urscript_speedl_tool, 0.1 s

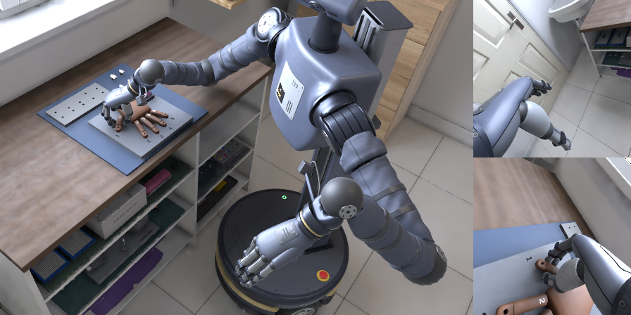R -287 995 1062, -4 100 0, -100 -4 -3, 19, tips 15 29 124, 24 62 125, 6 63 125, -10 42 56, -22 42 51. L 131 800 472, 0 100 0, 95 0 31, 96, tips 15 12 123, 21 -106 124, 4 -106 125, -13 -107 122, -28 -104 102. Base. Camera 1032, 6 73 69, 100 -8 0

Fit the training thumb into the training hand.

speedl(in_tool([0.000, 0.000, 0.000, 0.00, 0.00, 0.00]), a=5) # right
rq_move(189) # right
set_thumb([0.000, 0.000, 0.000]) # right
set_index([0.000, 0.015, 0.002]) # right
set_middle([0.000, 0.014, 0.002]) # right
set_ring([0.000, 0.000, 0.000]) # right
set_little([0.000, 0.000, 0.000]) # right
speedl(in_tool([0.000, 0.000, 0.000, 0.00, 0.00, 0.00]), a=5) # left
rq_move(0) # left
set_thumb([0.000, 0.000, 0.000]) # left
set_index([0.000, 0.000, 0.000]) # left
set_middle([0.000, 0.000, 0.000]) # left
set_ring([0.000, 0.000, 0.000]) # left
set_little([0.000, 0.000, 0.000]) # left
set_base([0.000, 0.000, 0.00])
